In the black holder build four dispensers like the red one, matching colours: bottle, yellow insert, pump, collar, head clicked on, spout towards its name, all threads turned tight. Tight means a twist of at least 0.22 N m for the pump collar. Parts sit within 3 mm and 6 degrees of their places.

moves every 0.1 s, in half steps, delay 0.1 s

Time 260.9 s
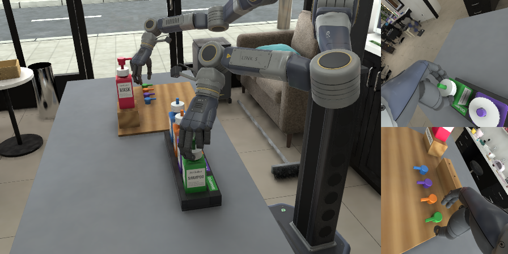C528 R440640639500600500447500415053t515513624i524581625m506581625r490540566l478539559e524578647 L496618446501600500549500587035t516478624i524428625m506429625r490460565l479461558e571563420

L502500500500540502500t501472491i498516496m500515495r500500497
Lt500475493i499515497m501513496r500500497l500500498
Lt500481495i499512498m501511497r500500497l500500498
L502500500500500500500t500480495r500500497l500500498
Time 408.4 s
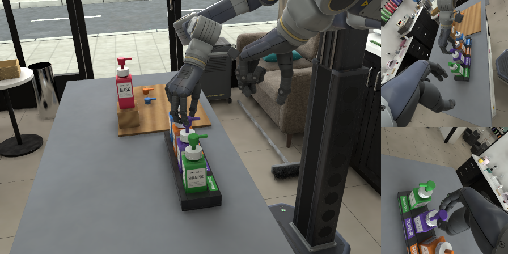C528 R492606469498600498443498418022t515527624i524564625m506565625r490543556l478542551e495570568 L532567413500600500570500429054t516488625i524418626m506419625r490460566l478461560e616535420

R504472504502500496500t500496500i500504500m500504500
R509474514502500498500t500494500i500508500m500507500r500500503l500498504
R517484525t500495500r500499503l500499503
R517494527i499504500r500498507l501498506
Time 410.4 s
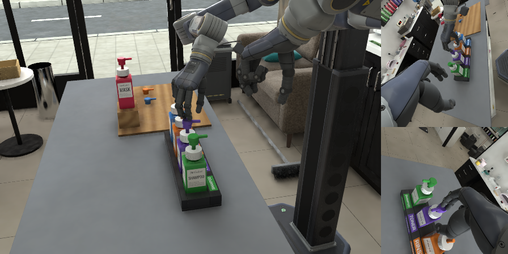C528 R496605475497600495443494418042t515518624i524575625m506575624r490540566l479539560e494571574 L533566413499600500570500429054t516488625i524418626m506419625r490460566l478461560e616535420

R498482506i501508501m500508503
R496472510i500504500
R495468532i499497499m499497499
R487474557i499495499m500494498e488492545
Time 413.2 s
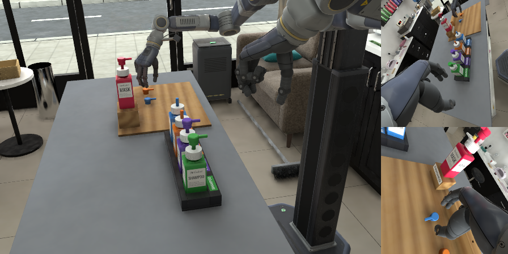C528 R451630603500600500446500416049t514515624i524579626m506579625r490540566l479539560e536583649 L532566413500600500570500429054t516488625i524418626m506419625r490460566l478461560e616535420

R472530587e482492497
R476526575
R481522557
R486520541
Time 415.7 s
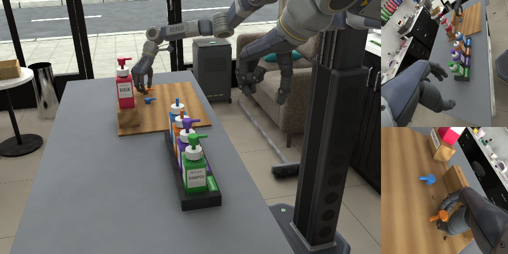C528 R442647626500600500446500416024t515526624i524565626m506566625r490540566l479539560e529584645 L532566413500600500570500429054t516488625i524418626m506419625r490460566l478461560e616535420

Rt501511497i499494498m500495498l501500497
Rt501510498r500500497l501500497
Rr500500497l501500497
hold
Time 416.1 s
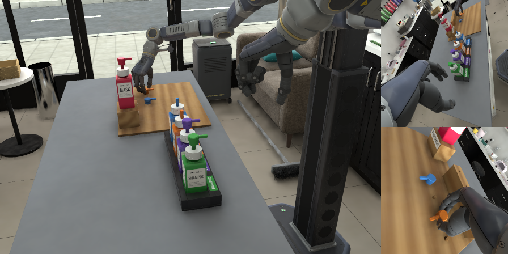C528 R443647625500600500446500416021t515527624i524563625m507564625r491540562l479539556e529584645 L532566413500600500570500429054t516488625i524418626m506419625r490460566l478461560e616535420

Rr500500497l500500498
Rl500500498
Rr499500497l500500498
hold
R500496502
R502486500r500501499l500501499
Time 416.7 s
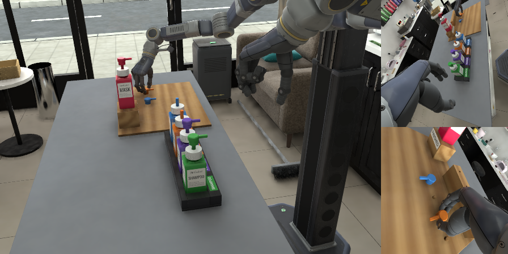C528 R443647625500600500446500416021t515527624i524563625m507564625r490539558l479539553e529584645 L532566413500600500570500429054t516488625i524418626m506419625r490460566l478461560e616535420

R502474498e501486512
R506458490
R511446474t500509498r500502499l500501499
R521448445
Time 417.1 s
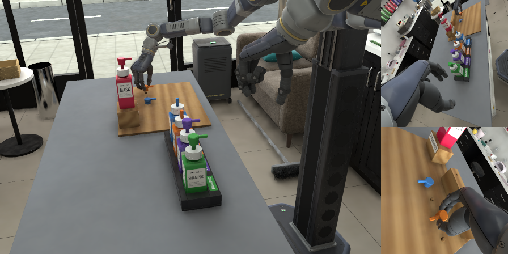C528 R443642624500600500446500416021t515527624i524563625m507564625r490540557l479540552e530582647 L532566413500600500570500429054t516488625i524418626m506419625r490460566l478461560e616535420

R530458419
R534464408e516504505
R534466408r499501499l500501500e508498504
R534466408
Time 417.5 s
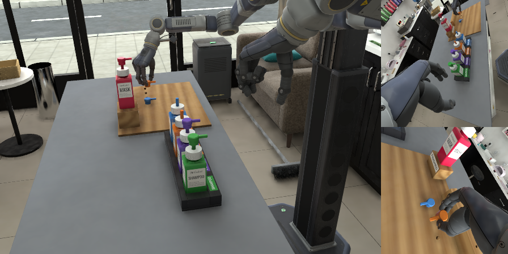C528 R448632609499600500446500416021t515527624i524563625m507564625r490542556l478541551e535583649 L532566413500600500570500429054t516488625i524418626m506419625r490460566l478461560e616535420

R534466408498498500500
R534466408e484498495
R534466408e476492495
R532464407
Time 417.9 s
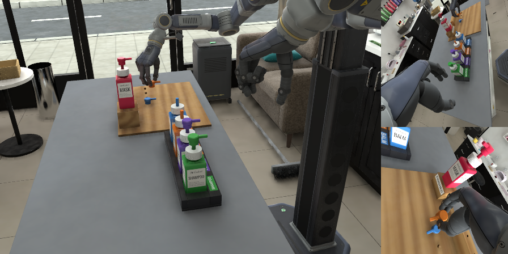C528 R454625591499600500447500415021t515527624i524563625m507564625r490543556l478542551e534583648 L532566413500600500570500429054t516488625i524418626m506419625r490460566l478461560e616535420

R532466407
R534466408500498500500
R534466408e449488476
R534466408e445484471
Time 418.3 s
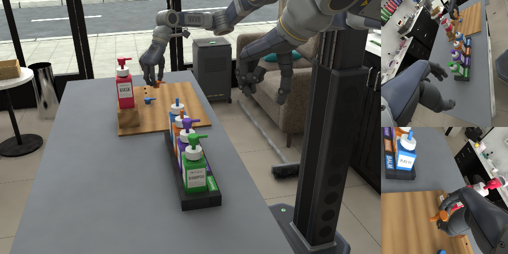C528 R462617568499600500448500415021t515527624i524563625m507564625r490543556l478542551e527582645 L532566413500600500570500429054t516488625i524418626m506419625r490460566l478461560e616535420

R534466408e442486463
R532464407e438486455
R534466408e436484447
R534466410
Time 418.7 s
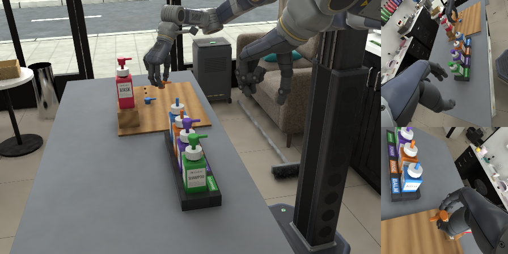C528 R469610547499600500448500415021t515527624i524563625m507564625r490543556l478542551e514578638 L532567413500600500570500429054t516488625i524418626m506419625r490460566l478461560e616535420

R534466410498498500500
R532464407
R534468408e444472419
R534478408500500500500e450472414
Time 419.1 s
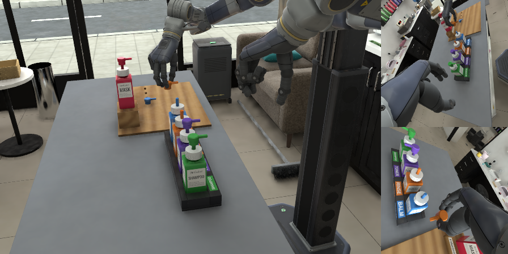C528 R476602526500600500449500414021t515527624i524563625m507564625r490543556l478542551e501575623 L532567413500600500570500429054t516488625i524418626m506419625r490460566l478461560e616535420

R534490408e460480410
R532498417
R527504429
R521506445
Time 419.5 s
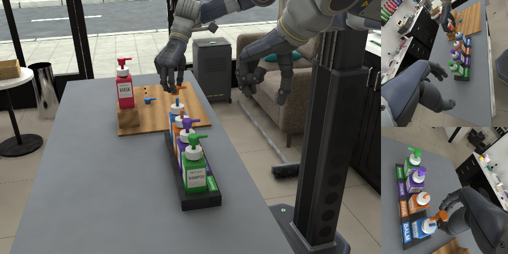C528 R483600506500600500449500414021t515527624i524563625m507564625r490543556l478542551e492570604 L532567413500600500570500429054t516488625i524418626m506419625r490460566l478461560e616535420

R516508461
R511506474
R509504486
R504502494
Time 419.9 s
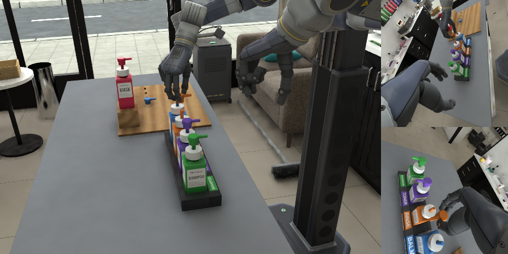C528 R487601496500600500449500414021t515527624i524563625m507564625r490543556l478542551e491570595 L532567413500600500570500429054t516488625i524418626m506419625r490460566l478461560e616535420

hold
hold
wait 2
R502498504
R502498506
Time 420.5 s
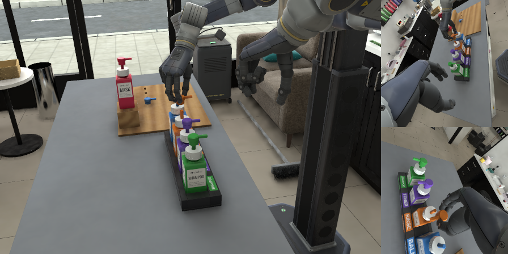C528 R487602495500600500449500414021t515527624i524563625m507564625r490543556l478542551e491570594 L532567413500600500570500429054t516488625i524418626m506419625r490460566l478461560e616535420

hold
hold
hold
R502500492t502515496i499493498m499493498
R505504482500502500500t502518495i499491498m499492498
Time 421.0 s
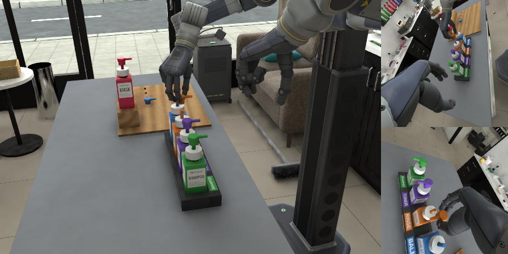C528 R487602495500600500449500414021t515527624i524563625m507564625r490543556l478542551e491570594 L532567413500600500570500429054t516488625i524418626m506419625r490460566l478461560e616535420

R505506478t502519494m499491497e497492476
R507510480500502500500i499490497
R504510490i498490497m500490496
R504510498
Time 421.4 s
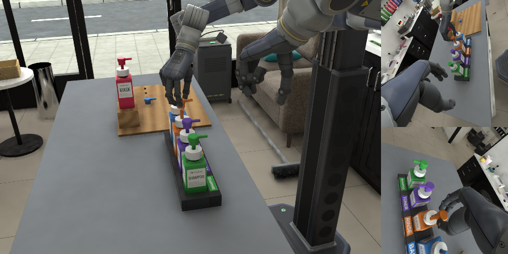C528 R488603491500600500448500415020t515529624i524563625m506564625r490543556l478542551e491569590 L532567413500600500570500429054t516488625i524418626m506419625r490460566l478461560e616535420

R502508502
R502508502
R500510502
R500512504
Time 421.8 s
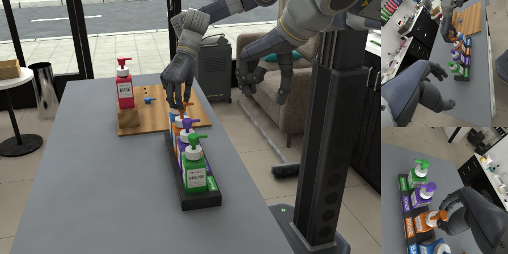C528 R488605490500600500447500415020t515528624i524563625m506564625r490543556l478542551e491571589 L532567413500600500570500429054t516488625i524418626m506419625r490460566l478461560e616535420

R502516504
R502518504
hold
hold
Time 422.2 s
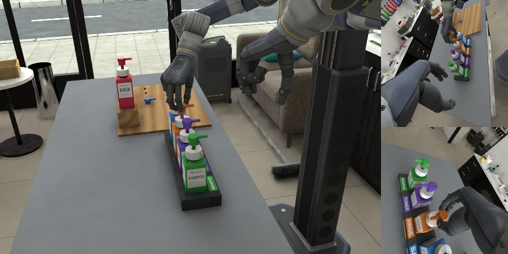C528 R488607490499600499448499415019t515528624i524562625m506564624r490543556l478542551e492572589 L533566413500600500570500429054t516488625i524418626m506419625r490460566l478461560e616535420

R502506504
R502500504
R502500504
R502500504
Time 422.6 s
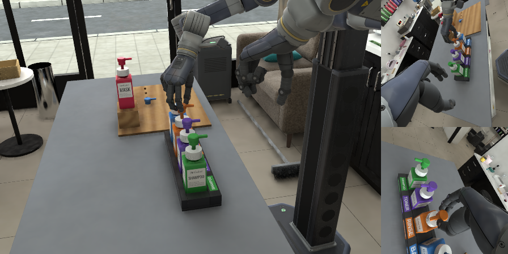C528 R488606490500600500447500415020t515528624i524562625m506564625r490543556l478542551e492572589 L532567413500600500570500429054t516488625i524418626m506419625r490460566l478461560e616535420

hold
hold
R502500504t501514496i499493498m500493498
R502498504t500505499i500497499m500498499
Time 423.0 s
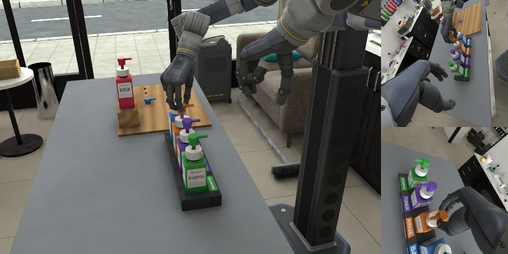C528 R488606490500600500447500415020t515528624i524563625m506564625r490543556l478542551e492572589 L532566413500600500570500429054t516488625i524418626m506419625r490460566l478461560e616535420

Rt500499500i500501500m500501500
R502494502t500498500i500502500m500502500
R502482502t500497500i500503500m500503500
R502470504t500496500i500504500m500504500
R509474514t500493500i500509500m500507500r500499504l501498502
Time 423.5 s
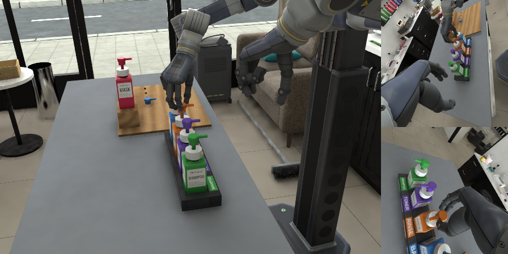C528 R488605490500600500447500415025t515525624i524565625m506566625r490543556l478542551e491571589 L532567413500600500570500429054t516488625i524418626m506419625r490460566l478461560e616535420

R515484527t500495500m500506500r500499503l500499503
R517492531m500504500r500498506l501498506e499496522
R515498527r500499504l500499503
R509504516t500500501
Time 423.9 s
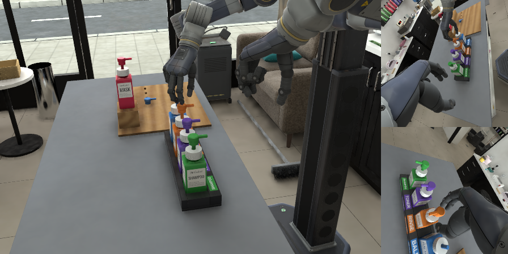C528 R490601494500600500447500415039t515519624i524574626m506573625r490541560l478540554e491570592 L532567413500600500570500429054t516488625i524418626m506419625r490460566l478461560e616535420

R504508506r500500502l500500502
R502516502
R502524502r500500502
R504530506r500500502l501500502
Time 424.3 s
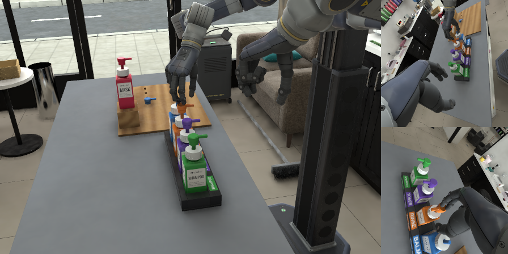C528 R491603496500600500447499415039t515519625i524574625m506573625r490540563l478539558e491571594 L532567413500600500570500429054t516488625i524418626m506419625r490460566l478461560e616535420

R504540510m501502501r500500502
R501548512i500502501m501503502
R500550510
R502552510i500503501m500504503
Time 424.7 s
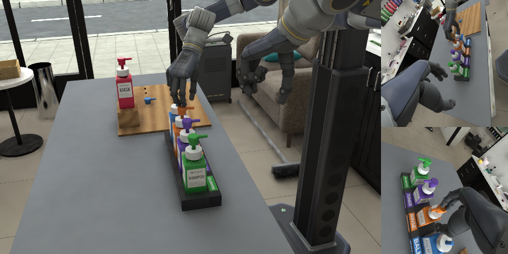C528 R492605496498600496448496415038t515519625i524573625m506572624r490541566l479539559e493574596 L533566413499600500570500429054t516488625i524418626m506419625r490460566l478461560e616535420

Rm500505503
R502550510
Ri500504502m501506504
R502544510t500496500i500508502m501510504
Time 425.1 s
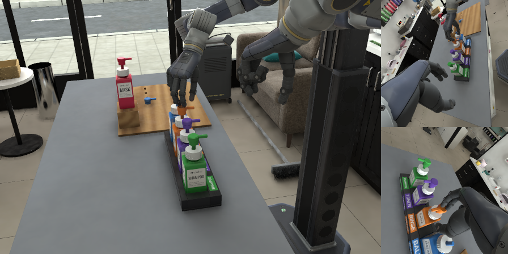C528 R492605496496600494448493415038t515519625i524573624m506572623r490541566l479539560e493575597 L533566413499600500570500429054t516488625i524418626m506419625r490460566l478461560e616535420

R502518510i500509502m501512504
R500492508i499509502m501512504e487474485
R498478506i499507501m501509503
R497472512i500501500
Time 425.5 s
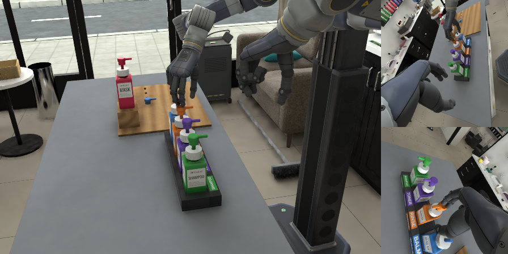C528 R491603497499600498447498415051t515516625i523582626m507583627r490541566l479539560e492573596 L532567413500600500570500429054t516488625i524418626m506419625r490460566l478461560e616536420

R496472536i501497500m500497499
R489480564i501496500m499494498
R480494587i500497499m499494498e518506581
R471508601e531512598
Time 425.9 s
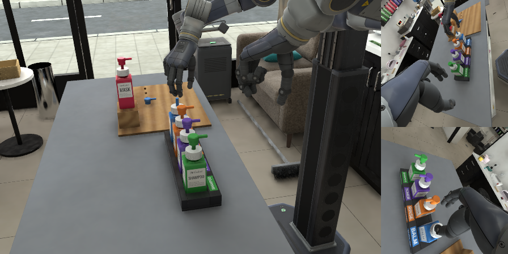C528 R489599506499600500447500415049t515515625i524580626m506580626r490541566l479539560e492571602 L533566413500600500570500429054t516488625i524418626m506419625r490460566l478461560e616535420

R467518605e543520600
R467524603e554522597
R467532599e562524589
R467540597e568524579
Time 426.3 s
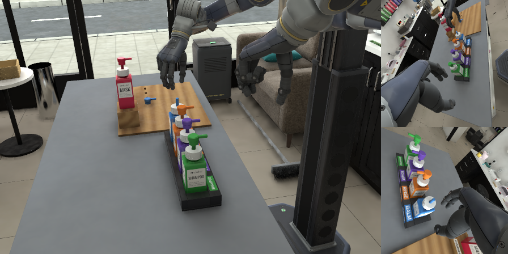C528 R482603529500600500447500415048t515515625i524579625m506578625r490541566l479539560e501575623 L532566413500600500570500429054t516488625i524418626m506419625r490460566l478461560e616535420

R467544597e571522569
R464544594e569518559
R462546594e566514549
R460546594500502500500e562510541
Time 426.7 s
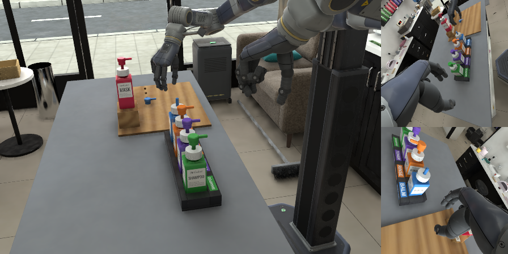C528 R474613549500600500447500415048t515515625i524579625m506578625r490541566l479539560e517580639 L533566413500600500570500429054t516488625i524418626m506419625r490460566l478461560e616535420

R458544592
R458544592
R458544590
R456544590
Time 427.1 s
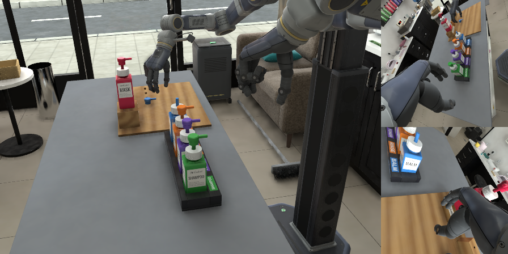C528 R465623569500600500447500415048t515515625i524579625m506578625r490541566l479539560e529582647 L532566413500600500570500429054t516488625i524418626m506419625r490460566l478461560e616535420

R454544590e514500507
R452544588
R456538578
R465534564
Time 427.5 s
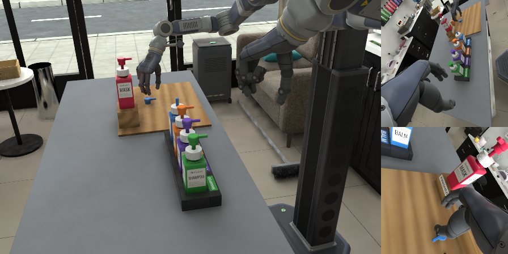C528 R454632588500600499447500415048t515515625i524579625m506578625r490541566l479539560e534583648 L532566413500600500570500429054t516488625i524418626m506419625r490460566l478461560e616535420

R472530549
R480526535
R489518524
R493512514
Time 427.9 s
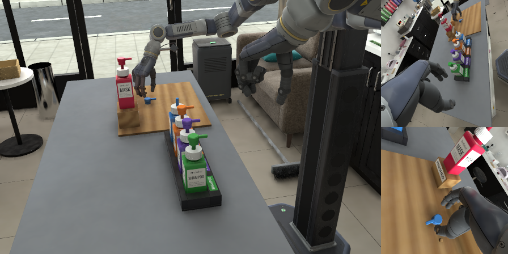C528 R448639598500600500447500415048t515515625i524579625m506578625r490541566l479539560e533584647 L532566413500600500570500429054t516488625i524418626m506419625r490460566l478461560e616535420

R498506506
hold
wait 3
R502500500
hold
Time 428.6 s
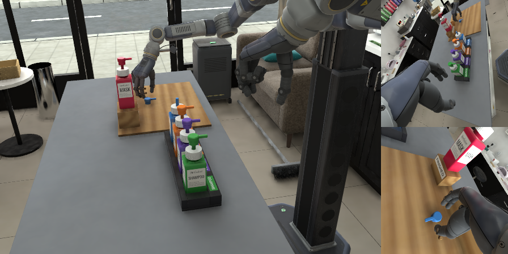C528 R447640599500600500447500415048t515515625i524579625m506578625r490541566l479539560e532585646 L532566413500600500570500429054t516488625i524418626m506419625r490460566l478461560e616535420

R502500498
hold
hold
R502512502t500504500i500496500m500495500e498498500
R502524502t500511500i500488500m500488500
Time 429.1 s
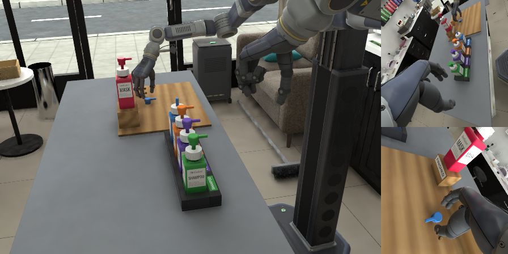C528 R448640598500600500447500415048t515515625i524579625m506578625r490541566l479539560e532585646 L532566413500600500570500429054t516488625i524418626m506419625r490460566l478461560e616535420

R502528502t500512500m500488500
R502526500t500501499i500499500m500499499
R502518500t500506499i500498500m500497499r500500499l500500499
Rt500503500i500497500m500497500r500500501l501500500
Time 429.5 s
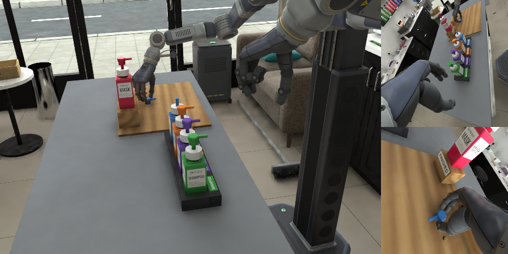C528 R448646599500600500447500415028t515525625i524569625m506568625r490541566l479539560e532586645 L532566413500600500570500429054t516488625i524418626m506419625r490460566l478461560e616535420

Ri500495500r500500501
Rt500500499i499500500m500501500
Rt501505498i500499499m500499499r500500499l500500499
Rt501509497i500497499m500497498r500500497l500500497
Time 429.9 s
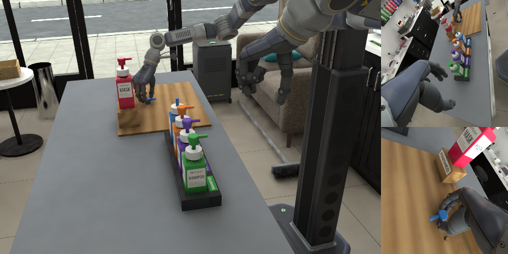C528 R448647598500600500447500415024t515527624i524566625m506566625r490541566l479539560e532587644 L532566413500600500570500429054t516488625i524418626m506419625r490460566l478461560e616535420

Rt501509498i500496499m500495498
Ri499496499r500500497l501500497
Rr500500497
Ri499496499l501501498
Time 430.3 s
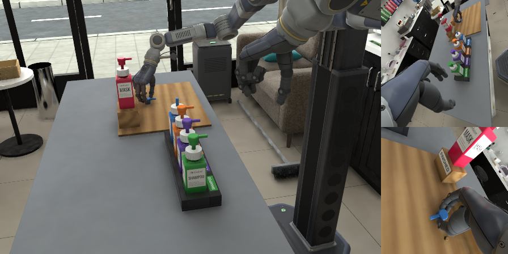C528 R448647599500600500447500415022t515529623i524566625m506566625r490540563l479539557e532587644 L532566413500600500570500429054t516488625i524418626m506419625r490460566l478461560e616535420

Rt500508498r500500497l500500498
Rl500500498
R502498502r500501497l500500498
R502488502
